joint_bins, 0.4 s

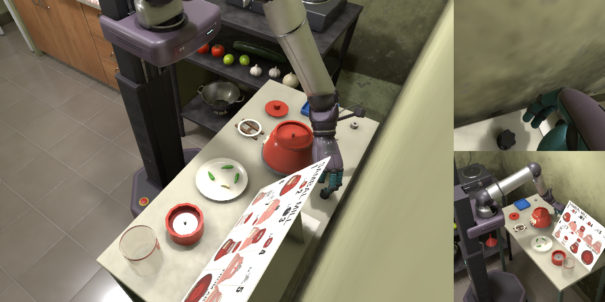R joints 3 73 19 82 76 -47 -44, 646 10 66, 6 -7 -100, 70 -70 9, 43, tips 15 18 124, 23 76 125, 6 76 125, -10 40 66, -21 39 59. Torso joints 846. Base. Camera 738 -569 803, -40 51 -77, 79 62 0

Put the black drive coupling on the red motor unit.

127 128 127 128 126 128 131 115 128 128 128 128 128 128 128 128 128 128 128 128 128 128 128 128 128 128 128
